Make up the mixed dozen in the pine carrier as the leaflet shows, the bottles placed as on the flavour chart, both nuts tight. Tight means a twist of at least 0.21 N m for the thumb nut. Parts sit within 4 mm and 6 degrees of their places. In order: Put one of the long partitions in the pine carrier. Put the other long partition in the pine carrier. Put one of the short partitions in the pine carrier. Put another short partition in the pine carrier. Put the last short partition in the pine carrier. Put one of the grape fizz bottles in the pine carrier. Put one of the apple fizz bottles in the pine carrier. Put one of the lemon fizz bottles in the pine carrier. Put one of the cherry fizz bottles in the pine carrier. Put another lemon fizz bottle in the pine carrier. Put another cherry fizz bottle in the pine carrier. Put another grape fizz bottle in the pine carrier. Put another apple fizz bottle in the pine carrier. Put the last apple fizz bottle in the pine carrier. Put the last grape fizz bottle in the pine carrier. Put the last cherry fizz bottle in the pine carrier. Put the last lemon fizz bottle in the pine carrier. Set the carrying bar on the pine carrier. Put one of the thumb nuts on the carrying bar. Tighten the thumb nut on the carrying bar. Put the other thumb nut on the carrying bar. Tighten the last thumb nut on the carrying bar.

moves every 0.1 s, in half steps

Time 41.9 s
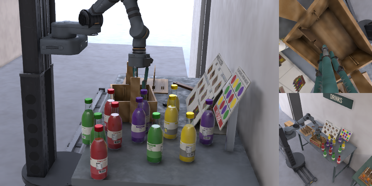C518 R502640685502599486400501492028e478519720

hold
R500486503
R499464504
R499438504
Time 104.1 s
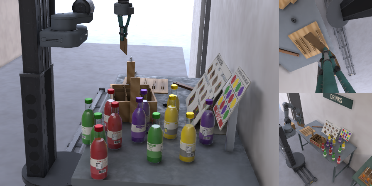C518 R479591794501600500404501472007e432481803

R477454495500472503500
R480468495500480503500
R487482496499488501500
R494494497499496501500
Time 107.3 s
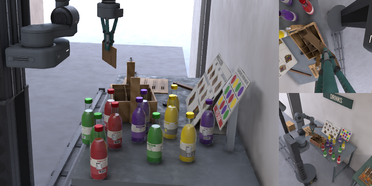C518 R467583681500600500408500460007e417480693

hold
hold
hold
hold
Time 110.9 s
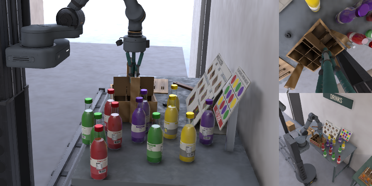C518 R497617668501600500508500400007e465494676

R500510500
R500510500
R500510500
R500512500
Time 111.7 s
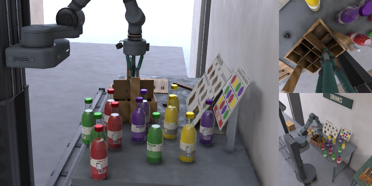C518 R497621668501600500508500400007e468496676

R500522500
R501530499
R500536500
R500542500
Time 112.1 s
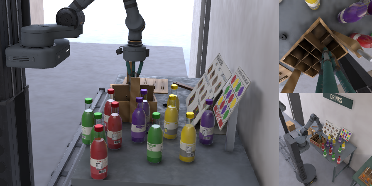C518 R497628668500600500508500400007e472500675

R500544500
R500542500
R500538500e518534498
R500532500
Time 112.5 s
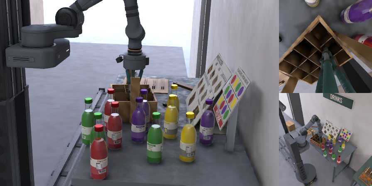C518 R497637668500600500508500400007e478507674

R500524500
R500516500
R500508500
hold
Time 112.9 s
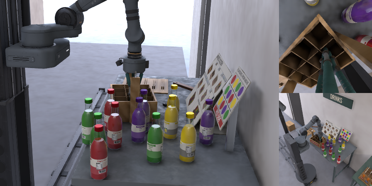C518 R497640668501600500508500400007e480510673

hold
R500504500500500500521
hold
hold
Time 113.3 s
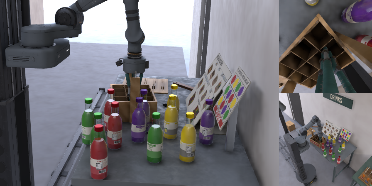C518 R497641668501600500508500400016e480510673

R500500500
hold
hold
R500492500
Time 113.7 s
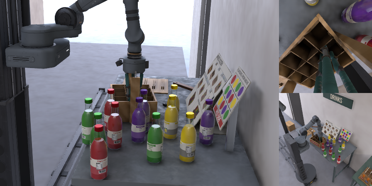C518 R497640668501600500508500400028e480510673

R500476500
R500460500
R500448500
R500446500
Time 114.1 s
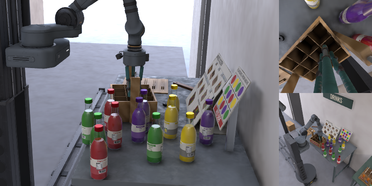C518 R497631668501600500508500400028e475504674

R500456500
R500472500
R500488500
hold
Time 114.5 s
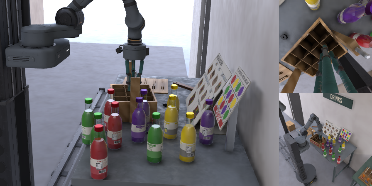C518 R497625668501600500508500400028e471499675

hold
R500476500500500500522
R500446500
R500420500
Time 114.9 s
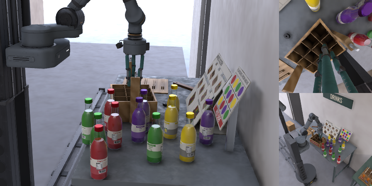C518 R497617668501600500508500400039e467495676

R501402493
R506392476
R511392453
R519410422
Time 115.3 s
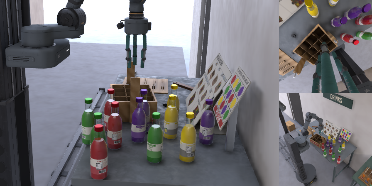C518 R499594661502600499508499400050e453486676

R524436399
R528476383
R527516382501500501500
R523552400501500501500
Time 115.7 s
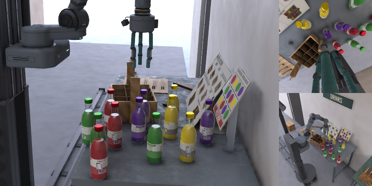C518 R504592637500600500508500400050e457487662

R516572427
R510572457
R507560479
R503540491
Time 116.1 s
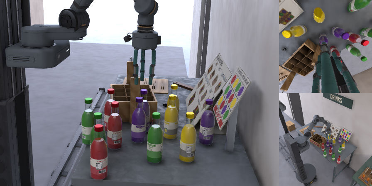C518 R506606628500600501508501400050e467494651

R500520497
R500508500e502508507
hold
R499500501
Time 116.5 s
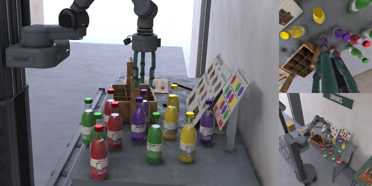C518 R506608628500600500508500400050e468495651

hold
hold
hold
R503516500
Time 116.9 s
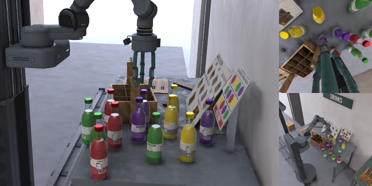C518 R506608628500600500508500400050e468495652

R504534501
R504544501
R504544501
R503534500
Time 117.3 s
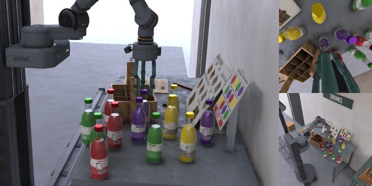C518 R507617628500600500508500400050e472500649

R503520500
R501508499
R500502500
hold
hold
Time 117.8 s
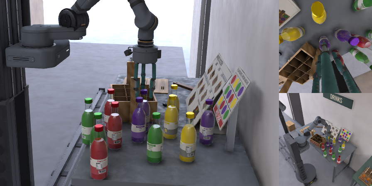C518 R507619628500600500508500400050e474501649

R500500500500500500460
R500500500500500500460
R500500500500500500460
R500500500500500500460
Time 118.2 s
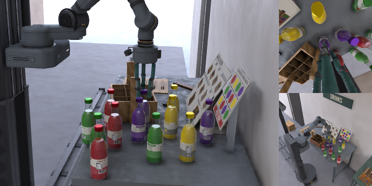C518 R507619628500600500508500400037e474501649

R500500500500500500463
hold
hold
hold
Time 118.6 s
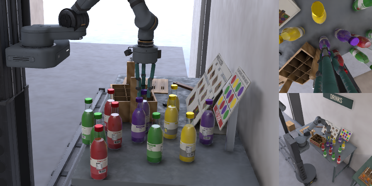C518 R507619628500600500508500400029e474501649

R500496500
R500476500
R500452500
R501426499
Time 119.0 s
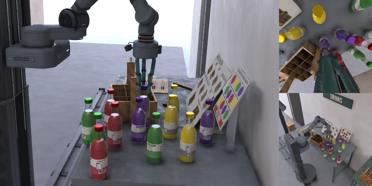C518 R507614628500600500508500400029e472499650

R500406500
R500392500
R501384501
R501382501
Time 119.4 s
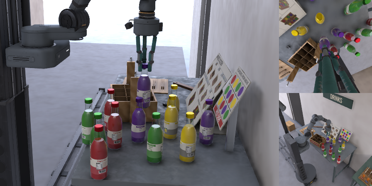C518 R507592628500600500508500400029e462490654

R502382504
R505384515
R508388530
R510394548
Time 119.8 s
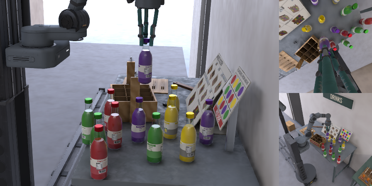C518 R508563633500600500508500400029e456485657

R513404565
R516426584
R520458599
R518510597
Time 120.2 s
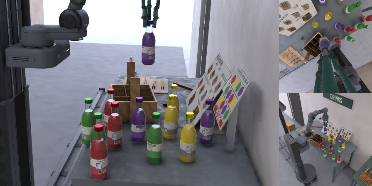C518 R512551652500600500508500400029e455484664

R515556583
R510588553
R505604527e515512528
R500604508
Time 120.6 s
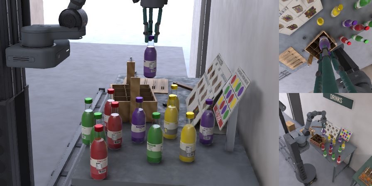C518 R514571662501600501508501400029e456486673

R497594503
R497574497499500501500
R497556497
R499534499
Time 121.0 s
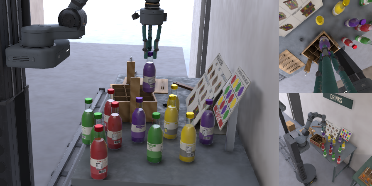C518 R514587662500600500508500400029e461489673

R499514499
R500502500
hold
R500498500
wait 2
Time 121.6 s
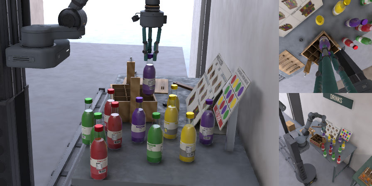C518 R514588662500600500508500400029e462489673

R499512499
R497524500
R497522500
R497512500
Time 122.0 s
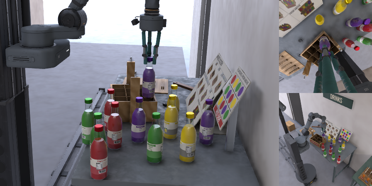C518 R514593662500600500508500400029e463490673

R500510500
R500510500
R500514500
R497518500
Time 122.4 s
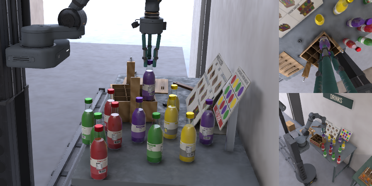C518 R514596662500600500508500400029e465491673

R497522500
R499528499
R500540500
R500548500
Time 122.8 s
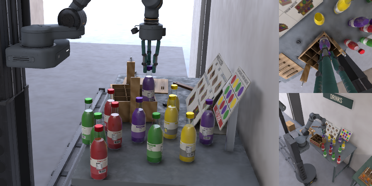C518 R514603662500600500508500400029e468494673

R499550501
R499546501
R499536499
R499528499
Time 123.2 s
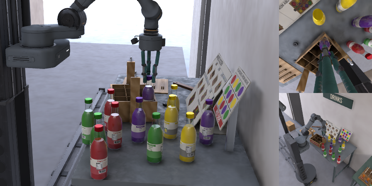C518 R514614662500600500508500400029e473498672

R500516500
R497508500
hold
hold
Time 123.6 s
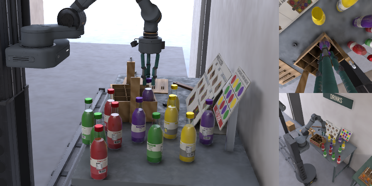C518 R513616662500600500508500400029e474499672

hold
R500498500
hold
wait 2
R500500500500500500521
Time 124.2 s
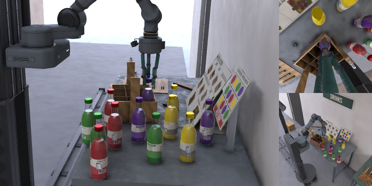C518 R513616662500600500508500400029e474499672

hold
hold
hold
hold
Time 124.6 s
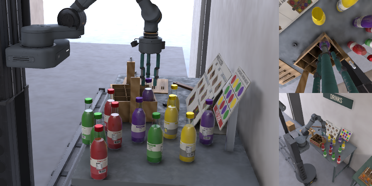C518 R514616662500600500508500400049e474499672

hold
R500492500
R500472500
R500448497
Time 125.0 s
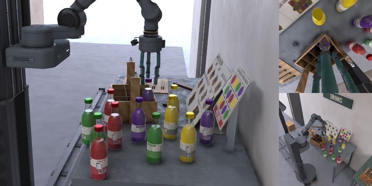C518 R514615662500600500508500400050e473498672

R500424494
R501420473
R504444429
R504474391
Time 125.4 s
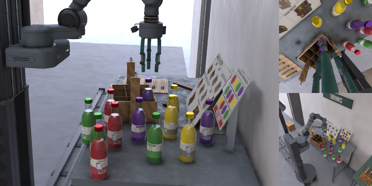C518 R514599655501600499508499400050e466492668

R505492373
R505500373
R504502377
R502504378
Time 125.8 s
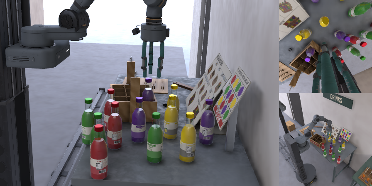C518 R515598627500600500508500400050e469495651

R504506374
R504506374
R504508377
R504508377
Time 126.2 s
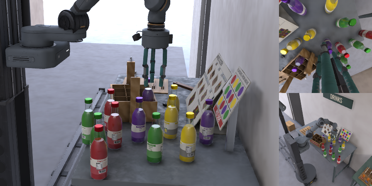C518 R515599603499600500508500400050e473501631

R505510375
R504514380
R503518390
R503520404
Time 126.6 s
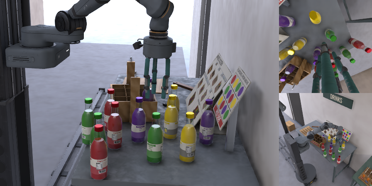C518 R516602573499600500508500400050e475512611

R504524429
R503524453
R502518477
R503510494
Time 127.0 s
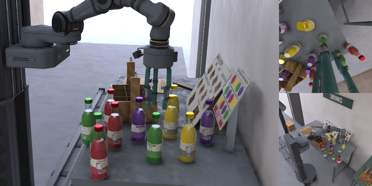C518 R516607562499600500508500400050e475521602

R503504500
hold
hold
hold
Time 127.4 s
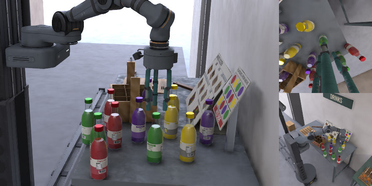C518 R516607562500600500508500400050e475521602

R501516501
R503534503
R504546501
R504548501
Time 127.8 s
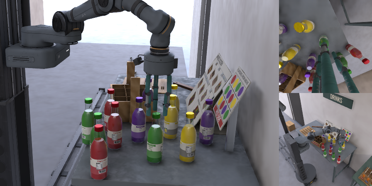C518 R517614562500600500508500400050e476524602

R503536503
R501522501
hold
R500502500
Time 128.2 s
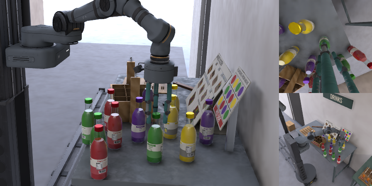C518 R517619562500600500508500400050e477527602

hold
hold
R500500500500500500460
R500500500500500500460
R500500500500500500460
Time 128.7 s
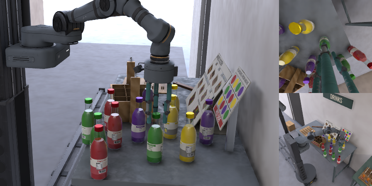C518 R517619562500600500508500400045e477527602

R500500500500500500460
R500500500500500500463
hold
hold
